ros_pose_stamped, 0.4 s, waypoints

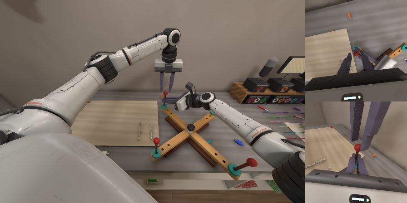R 582 274 126, 13 87 -47, 99 -14 0, 8. L 581 272 202, 0 0 -100, 53 -85 0, 37. Base. Head 36 40. Camera 139 49 527, 62 44 -64, 58 -81 0
right_pose: {position: {x: 0.5820, y: 0.2740, z: 0.1261}, orientation: {x: -0.648, y: -0.560, z: -0.389, w: 0.338}}
right_gripper: {position: 0.0084}
left_pose: {position: {x: 0.5813, y: 0.2723, z: 0.2022}, orientation: {x: 0.961, y: 0.275, z: 0.001, w: 0.000}}
left_gripper: {position: 0.0370}
base: {forward: 0.0000, left: 0.0000, turn_left: 0.000}
head: {pan: 0.620, tilt: 0.700}

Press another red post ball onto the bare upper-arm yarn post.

right_pose: {position: {x: 0.5820, y: 0.2743, z: 0.1238}, orientation: {x: -0.648, y: -0.561, z: -0.388, w: 0.338}}
right_gripper: {position: 0.0000}
left_pose: {position: {x: 0.5816, y: 0.2720, z: 0.1905}, orientation: {x: 0.961, y: 0.275, z: 0.001, w: 0.000}}
base: {forward: 0.0001, left: 0.0000, turn_left: 0.000}
